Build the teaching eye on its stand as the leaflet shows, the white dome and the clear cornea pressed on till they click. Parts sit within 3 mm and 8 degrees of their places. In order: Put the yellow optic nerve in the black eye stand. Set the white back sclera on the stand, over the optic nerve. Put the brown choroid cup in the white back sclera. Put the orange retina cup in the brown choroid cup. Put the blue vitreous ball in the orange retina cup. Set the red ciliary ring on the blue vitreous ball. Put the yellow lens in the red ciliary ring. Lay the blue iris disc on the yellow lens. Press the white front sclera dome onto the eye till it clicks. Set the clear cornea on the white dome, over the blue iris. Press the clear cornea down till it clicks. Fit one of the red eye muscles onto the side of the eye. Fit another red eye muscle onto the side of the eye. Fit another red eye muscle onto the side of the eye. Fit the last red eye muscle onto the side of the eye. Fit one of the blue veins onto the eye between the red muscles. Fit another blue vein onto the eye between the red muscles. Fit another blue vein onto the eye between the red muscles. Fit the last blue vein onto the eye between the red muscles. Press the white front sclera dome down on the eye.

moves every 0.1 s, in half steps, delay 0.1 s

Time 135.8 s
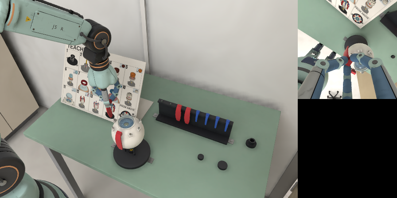C544 R456646404498600502592503461011t500493645i514507646m485508646e407537349

R519542481
R523526486
R515514491
hold
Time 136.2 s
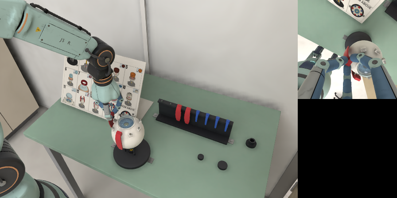C544 R459656400497600502589504455011t500493645i514507646m485508646e412538353

hold
R500500500i486498493
hold
R503502499501500503500
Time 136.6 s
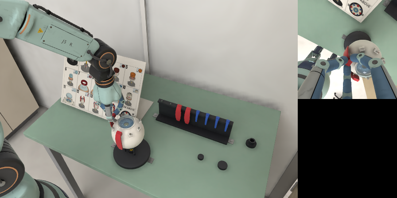C544 R459656399497600502589503455011t500493645i514507646m485508646e412538353

R503502499501498506500
R503502499501498506500
R503502499501498506500t500501499m514498494
R501504498
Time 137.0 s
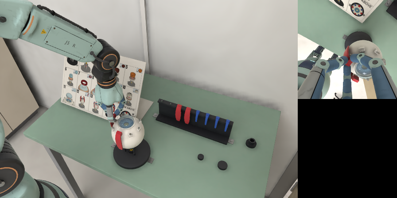C544 R460657399493600503589507456011t500493645i514508646m485508646e413538354

R501504498502500501500
R500506500
R500506500
R500506500t500501500
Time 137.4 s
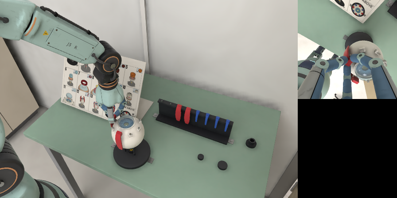C544 R460658399492600503590508456011t500492645i514508646m485508646e414539354

R500506500498500499500
R500506500
R499506502499500497500
hold
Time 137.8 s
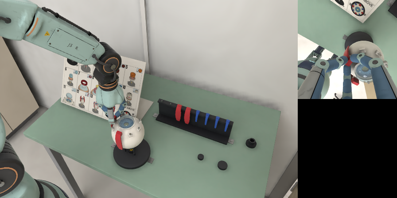C544 R460659399493600503590507456011t500492645i514508646m485508646e415539355

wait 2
Ri493499497m507499497
Rt500499500i499500500m501500500
Rt500498500i502501500m498501500
Rt500495500i503502500m497502500
Rt500487501i507505500m493505500
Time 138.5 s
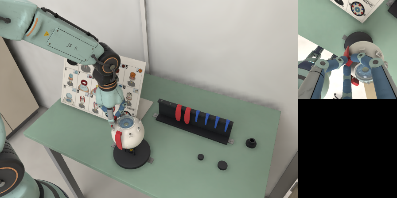C544 R460659399494600503590507456014t500492645i515508647m484509647e415539355

Rt500488501i507505500
Rt500491501i503502500m498502500
Ri499499500m501499500
R500492500i498499500
